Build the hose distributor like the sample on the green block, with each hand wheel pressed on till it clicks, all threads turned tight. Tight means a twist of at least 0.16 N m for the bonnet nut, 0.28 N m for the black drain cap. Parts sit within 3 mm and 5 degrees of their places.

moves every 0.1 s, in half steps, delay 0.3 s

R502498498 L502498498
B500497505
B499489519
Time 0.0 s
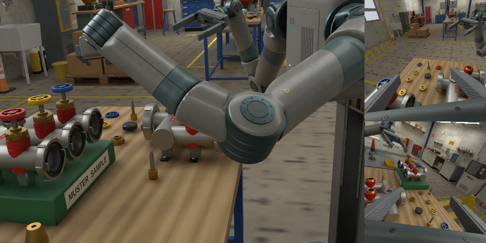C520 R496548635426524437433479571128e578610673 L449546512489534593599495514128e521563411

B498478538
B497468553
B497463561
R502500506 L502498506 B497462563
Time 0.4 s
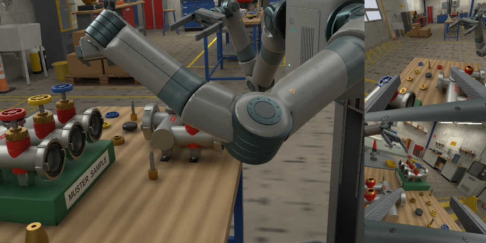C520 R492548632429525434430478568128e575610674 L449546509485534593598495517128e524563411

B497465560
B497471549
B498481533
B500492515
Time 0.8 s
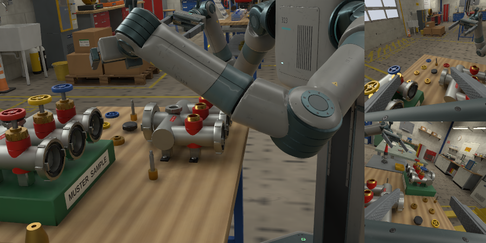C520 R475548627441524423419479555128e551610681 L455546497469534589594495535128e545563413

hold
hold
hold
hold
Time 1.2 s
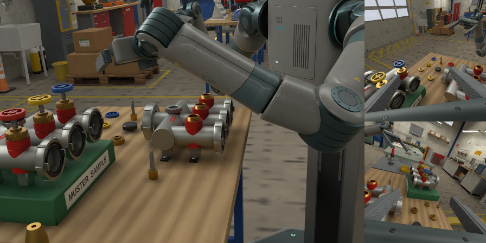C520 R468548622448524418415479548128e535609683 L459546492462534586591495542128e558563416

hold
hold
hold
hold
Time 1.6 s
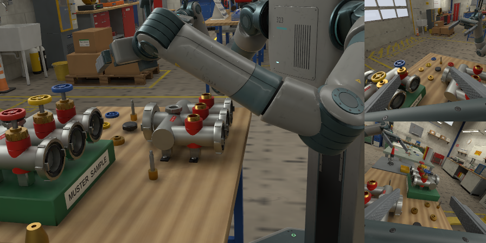C520 R468548622448524418415479548128e536610683 L459546491462534586591495542128e558563415

L506514503494502509460
L509530508484506520460
L510550512466516545460
L512556514447528570460
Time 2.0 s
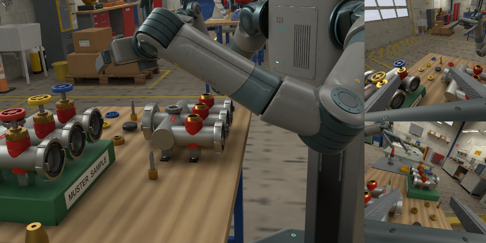C520 R468548622448524418415479548128e536610683 L459546491462534586591495542127e557563415

L510558514430540589466
L509554510418548600500
L509550508412556601500
L509550506410560598500
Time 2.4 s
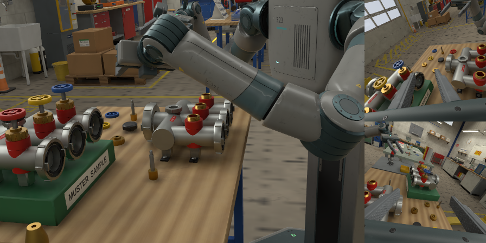C520 R468548622448524418415479548128e536610683 L460553493460540583592521534049e559566416

L509546506409566596500e494488499
L507546505407570592500e494486499
L509544506406574587500e492480499
L507544505405576583500e490478500
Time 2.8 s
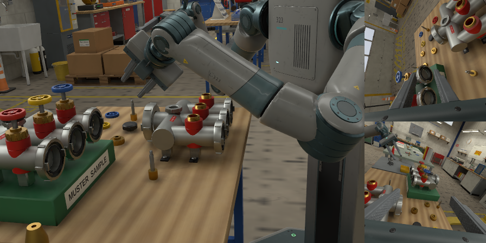C520 R468548622448524418415479548128e536610683 L461563495456555571560577477045e558567417

L510544504404580577500
L510544504402584573500
L510544504401588566500
L510544504400590560500
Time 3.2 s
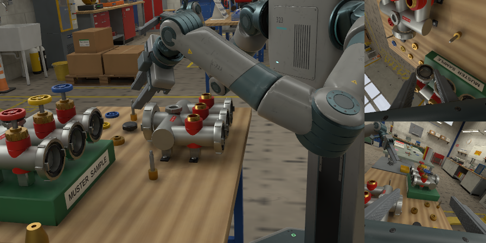C520 R468548622448524418415479548128e536609683 L462571496452567556499564423045e557564416

L508542503397592555500
L508542503396594549500
L508542503397596543500
L508542503396598537500
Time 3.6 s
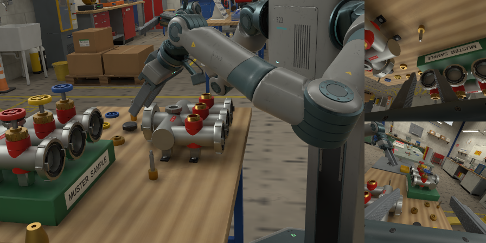C520 R468548622448524418415479548128e536610683 L463579497449576540443504418045e555560416

L508542501395598531500e467444515
L510540502394600527500
L508540499393600520500
L510540502392602512500
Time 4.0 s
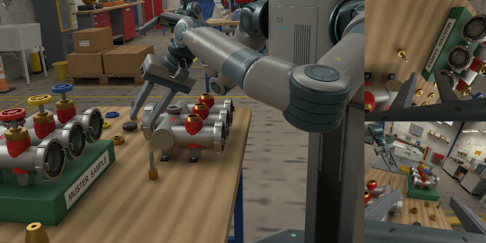C520 R468548622448524418415479548128e536610683 L463586498446581522417451475045e551553418

L508542499393600506500
L508544501396596501500
L508546501409582497500
L508546501426566495500
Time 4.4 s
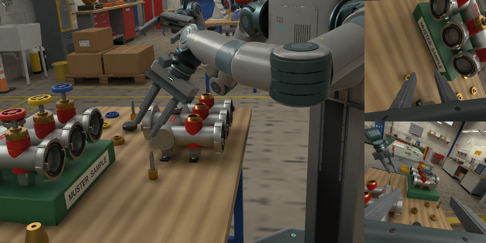C520 R468548622448524418415479548128e536609683 L464594498443582503432451554045e545543421

L508542501450544496500
L506536501470528497500
L504522501
hold
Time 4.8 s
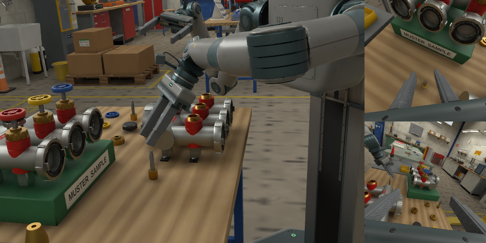C520 R468548622448524418415479548128e536609683 L465602498442580487467491594045e537534429

hold
L504500501
hold
hold
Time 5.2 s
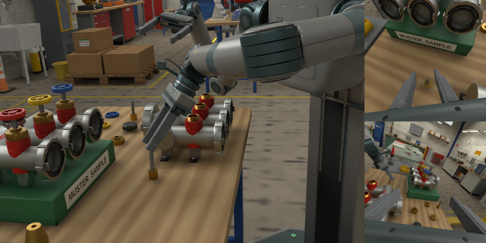C520 R468548622448524418415479548128e536609683 L465605499441580485475500597045e535534431

L502498498
hold
L505496497
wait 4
L502512500
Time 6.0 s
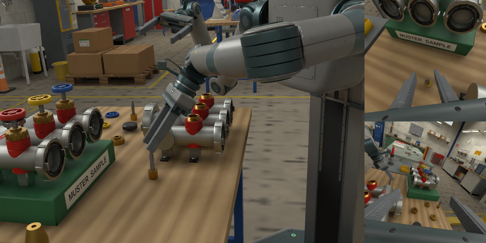C520 R468548622448524418415479548128e536609683 L466605498442580485475500597045e535534431

L502528500
L502546500
L502552498
L502548498
L504536499
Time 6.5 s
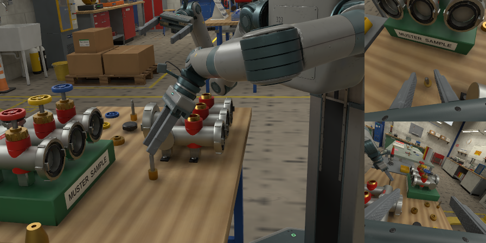C520 R468548622448524418415479548128e536609683 L466608499442580485475500597045e535536431

L504526501
L504516501
L502508500
hold
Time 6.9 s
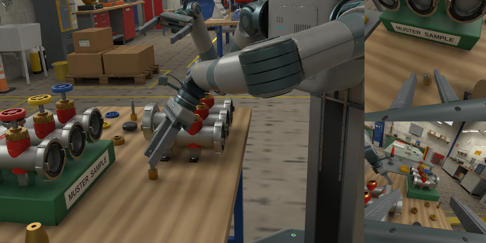C520 R468548622448524418415479548128e536609683 L466616498442580485475500597045e534541431

hold
L502498498500500500460
L502498498500500500460
L502498498500500500473
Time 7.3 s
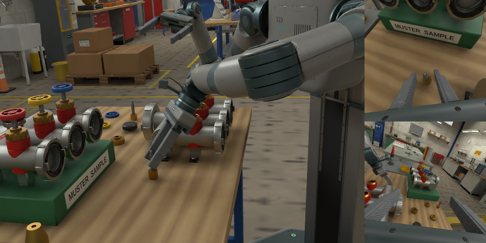C520 R468548622448524418415479548128e536609683 L466618499442580485475500597045e534543432

hold
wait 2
L504482501
L506464503500502500500
L516438515499514496500
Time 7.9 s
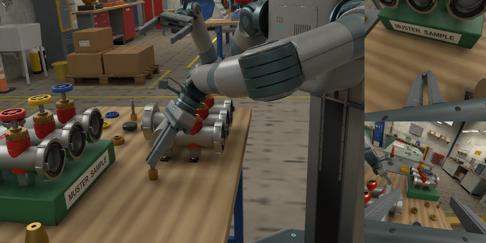C520 R468548622448524418415479548128e536609683 L466618499442580485475500597011e534543432

L528420527499530492500
L543406546500554488500
L555400558501574484500
L563396570502588488500
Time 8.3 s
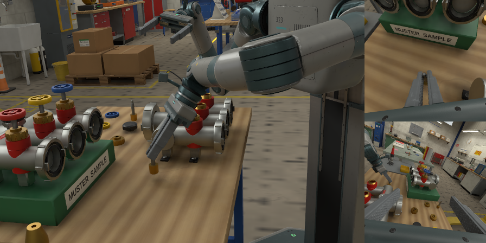C520 R468548622448524418415479548128e536609683 L467612500442581487479501598011e534540431

L566398574503594492500
L568400577506594499500
L568406575507590505500
L564416568509580510500
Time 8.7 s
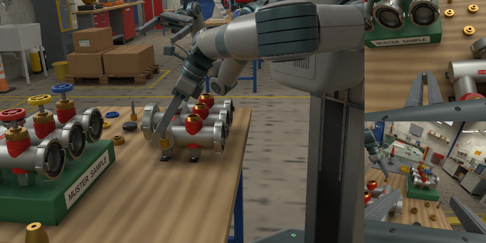C520 R468548622448524418415479548128e536609683 L475596509448585510520501598011e540525426

L559430561508566512500
L550446551508548512500
L543464544507530507500
L531484530503516505500
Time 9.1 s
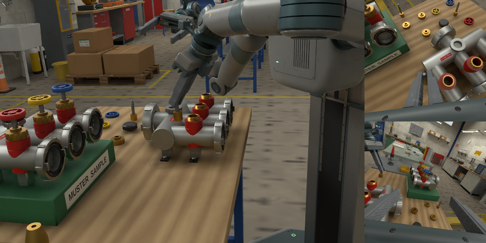C520 R468548622448524418415479548128e536609683 L486581521458583536564499577011e548515421

L519500518
L511506508
hold
hold
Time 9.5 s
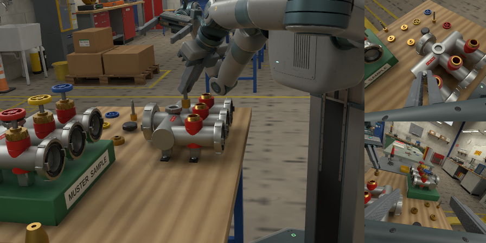C520 R468548622448524418415479548128e536609683 L492576528462580546577500564011e551513419

hold
hold
L513502508
L524504516e493498505
L527506521e488498510
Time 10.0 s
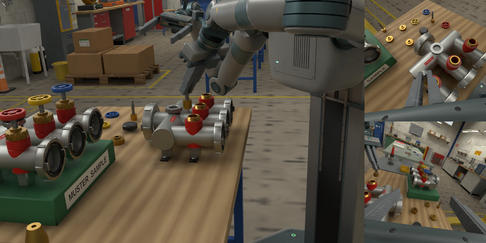C520 R468548622448524418415479548128e536609683 L493577529462580546577500564011e550514419

L524508516e491502507
L514510511e491508505
L510514504e496510499
L506516501
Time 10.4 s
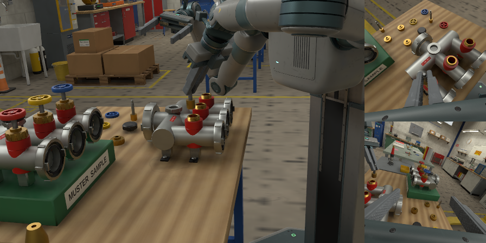C520 R468548622448524418415479548128e536610683 L496578531462580546577500564011e549514420

L504516499
L504514499
L502514498
L502514498
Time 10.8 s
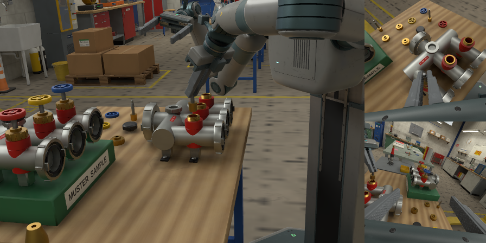C520 R468548622448524418415479548128e536610683 L497581532462580546577500564011e548515421

L502516498
L504522501
L504528501
L502536498
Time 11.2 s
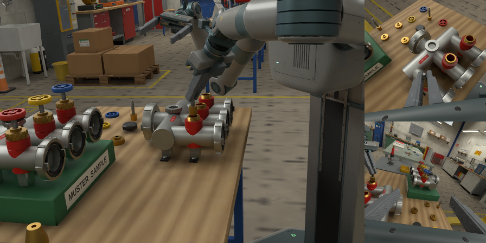C520 R468548622448524418415479548128e536609683 L497583532462580546577500564011e547517421

L502540498
L502534498
L504524499
L504512499
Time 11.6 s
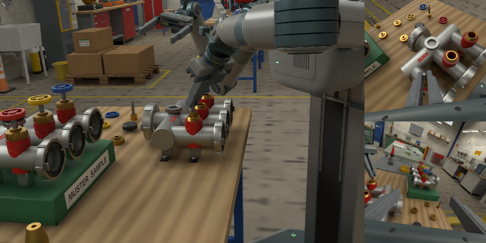C520 R468548622448524418415479548128e536609683 L497589532462580546577500564011e546521421

hold
hold
L502502498500500500530
hold
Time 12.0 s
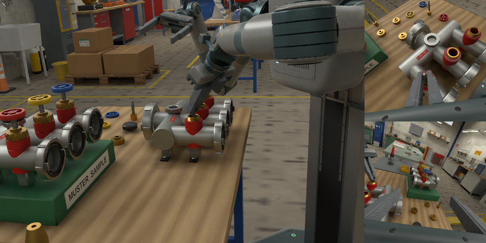C520 R468548622448524418415479548128e536609683 L497593532461580546577500564011e546525421

hold
hold
hold
hold
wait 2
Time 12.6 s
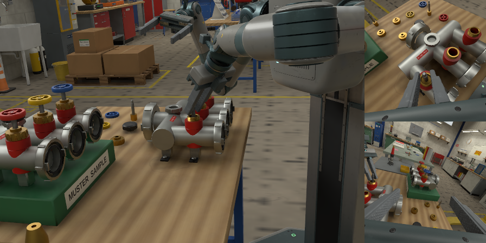C520 R468548622448524418415479548128e536610683 L497593532462580546577500564039e546526420

hold
R492508488502500500460 L504480501
R476522476504500501460 L502460500
R455540454508498499460 L502432500
R437558439517498497484 L503418496500500500529
R425570426531496495500 L504418487
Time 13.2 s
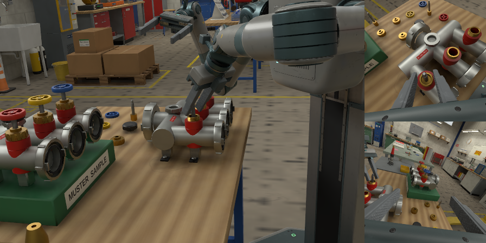C520 R468548622448525418415479548116e535610683 L497593532462580546577500564041e546525421

R418578421542494493500 L505428468500496498500
R414582420552492493500 L507440436499486496500
R416582421554490491500 L508448406495476491500
R425576430552490491500 L510460392494464489500
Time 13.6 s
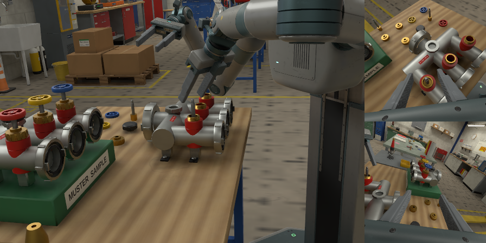C520 R458557613450532420414476545072e531609682 L497581532461580546577500564070e548516421

R435566440546490492500 L510468392494458489500
R442558449542490491500 L511474400494456489500e559464478
R449552457538490492500 L508478408493456491500
R451546463534490492500e413424475 L506480416493460493500
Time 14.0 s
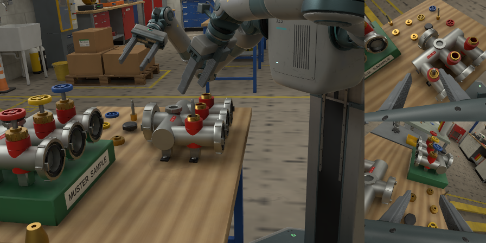C520 R444571599457557430410470531072e516591689 L497572519460582540569499572070e559508415

R455544466530492493500e414478443 L508484420495460495500
R453542464530490493500e410522410 L508484418495460495500
R447550452534488490500e397540377 L508480404494452497500
R439558443541484487500e389530355 L509478386494444499500
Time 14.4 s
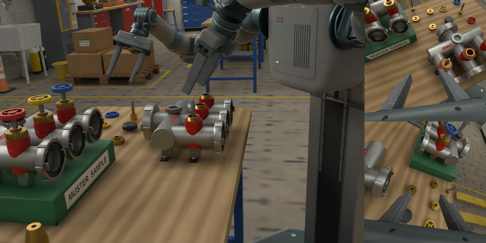C520 R434580591464573442407469518072e502573690 L499568503456586527549498587070e569503411

R430566433547482484500 L510474370493436503500
R427570429552478482500e388476345 L510472358495432505500
R423574426552476480500e396448350 L511470352494430511500
R423576430550476480500e403424354 L513470350496428513500
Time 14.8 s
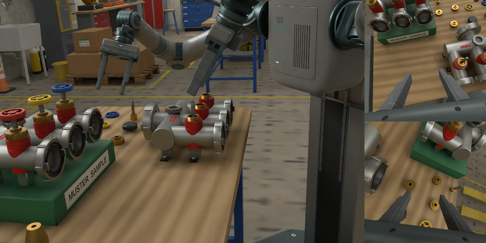C520 R425589584473585455404473506072e486577673 L499565488453587512524500597070e577500408

R422576432546478479500e418424350 L513468354497432518500
R422576436540482482500e436444341 L511468362497440518500
R429574443529486487500 L511472376497454516500
R442568449519490493500 L510474394498468512500
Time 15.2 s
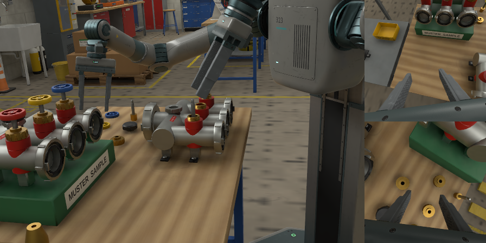C520 R412602572489597479402486487072e468571647 L501561464448585490485502599070e589499405

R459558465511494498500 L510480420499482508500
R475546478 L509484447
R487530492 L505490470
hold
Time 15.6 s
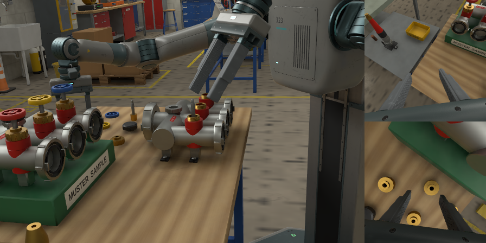C520 R400615562500600498403499476072e459563623 L502556442446580474456500590070e600502401

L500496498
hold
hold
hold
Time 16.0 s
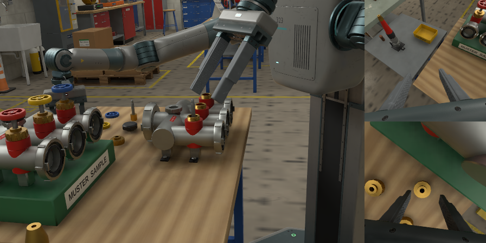C520 R397621559500600500403500474072e459564617 L503554435446579472453500588070e605504400

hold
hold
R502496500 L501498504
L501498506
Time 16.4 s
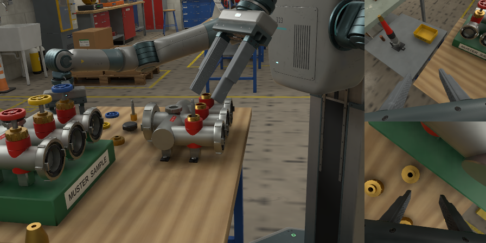C520 R397621559500600500403500474072e459564617 L503554435446579471453500588070e605504400

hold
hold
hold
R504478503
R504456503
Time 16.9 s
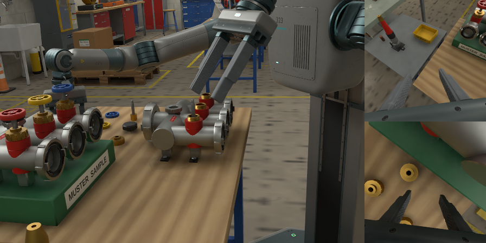C520 R397621559500600500403500475072e459564617 L503554435446579471453500588070e604504400

R502424502500504500500
R502404500500512500500
R502388500500540500500e485426495
R504384501500574500500e484406501
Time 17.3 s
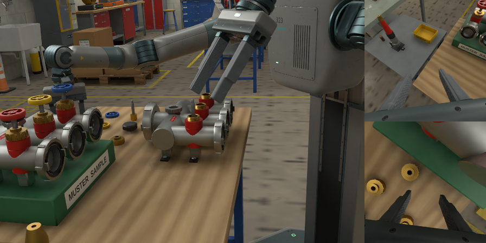C520 R397618559500600500403500475072e458563617 L503554435446579471453500588070e604504400

R506392501500606498500e486404500
R506402499500624498500e491420492
R508410499500634500500e491420492
R509414497500636500500e496418497 Le496502499
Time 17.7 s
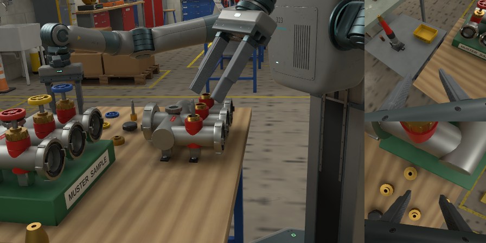C520 R397599559499600500400499501072e456552618 L503554435446579471453500588070e604504400

R513418496500634500500e500422500
R515424492500628500500e503428496
R524444488500614500500e501448494
R531468485500604500500e499470494
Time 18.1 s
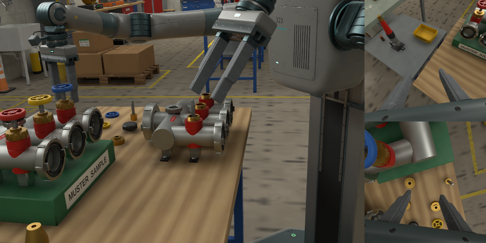C520 R398584558500600500428500569072e455538618 L503555435446579471453500588070e604504400

R536504482500604500500 Le498494502
R536534482500614500500
R533558483500624500500
R531568485500628500500
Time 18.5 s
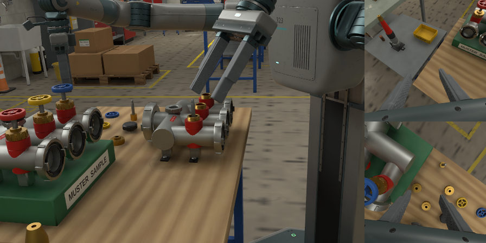C520 R401576556500600500486500599072e455529619 L503555435446579471453500588070e604504400

R527574486500632500500
R524576488500634500500
R524580488500636500500
R522584490500634500500
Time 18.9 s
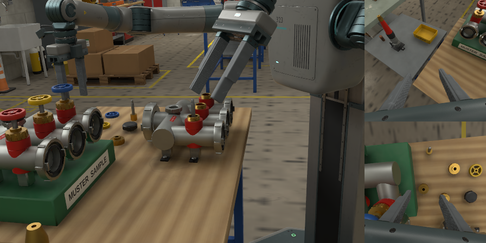C520 R407585553500600500553500585072e455533621 L503554436446579471453500588070e604503400

R522590490500616500500
R520598491500590500500
R515598492500556500500
R511594496
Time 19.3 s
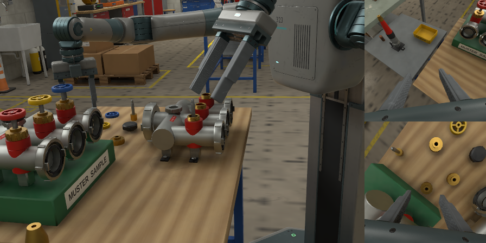C520 R410599551500600500597500524072e455541622 L503554435446579471453500588070e604503400

R506574499
R504554501
R502530502
hold
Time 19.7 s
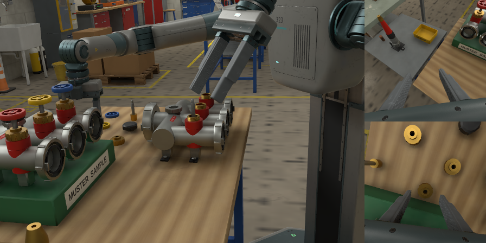C520 R412615549500600501600500491072e456550622 L503554435446579471453500588070e604503400

hold
hold
hold
R502514500
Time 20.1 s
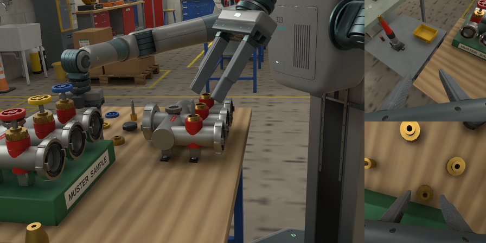C520 R412621549500600501600500491072e457553622 L503554435446579471453500588070e604503400

R502530500
R502540500
R500536500
R500528500
R502520500
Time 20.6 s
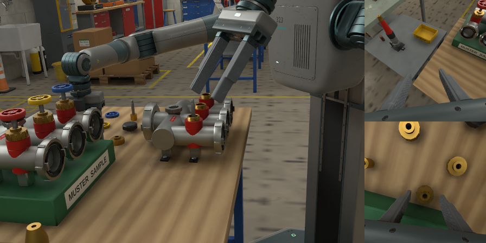C520 R412624549500600501600500491072e457555622 L503554435446579471453500588070e604503400

hold
hold
hold
R502498502498502500460
